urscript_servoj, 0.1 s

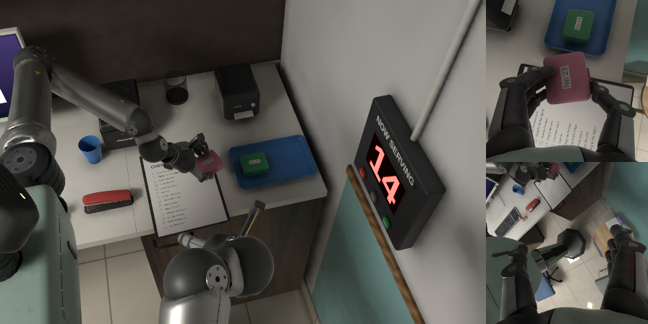R joints 136 43 -88 110 -72 51 -145, 410 -60 542, -2 50 -87, 82 -49 -29, 126, tips 0 -75 145, 23 74 147, 0 74 147, -23 74 147. L joints 93 94 -123 128 -33 -45 -159, 453 461 98, 57 22 -79, 19 -97 -13, 67, tips 0 43 145, 23 -28 145, 0 -42 147, -23 -37 147. Torso joints 868. Camera 346 -435 1328, 15 57 -81, 97 -24 0
servoj([2.3696, 0.7459, -1.5307, 1.9210, -1.2534, 0.8977, -2.5386]) # right
rq_move(0) # right
set_thumb([0.000, -0.075, 0.145]) # right
set_index([0.023, 0.074, 0.147]) # right
set_middle([0.000, 0.074, 0.147]) # right
set_ring([-0.023, 0.074, 0.147]) # right
servoj([1.6235, 1.6340, -2.1544, 2.2358, -0.5682, -0.7823, -2.7764]) # left
rq_move(119) # left
set_thumb([0.000, 0.043, 0.145]) # left
set_index([0.023, -0.028, 0.145]) # left
set_middle([0.000, -0.042, 0.147]) # left
set_ring([-0.023, -0.037, 0.147]) # left
set_torso([0.868])

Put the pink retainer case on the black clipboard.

servoj([2.3690, 0.7441, -1.5326, 1.9182, -1.2538, 0.8966, -2.5410]) # right
servoj([1.5419, 1.6798, -2.2023, 2.2952, -0.4349, -0.8801, -2.8085]) # left
rq_move(149) # left
set_thumb([0.000, 0.031, 0.143]) # left
set_index([0.023, -0.029, 0.145]) # left
set_middle([0.000, -0.029, 0.146]) # left
set_ring([-0.023, -0.028, 0.146]) # left
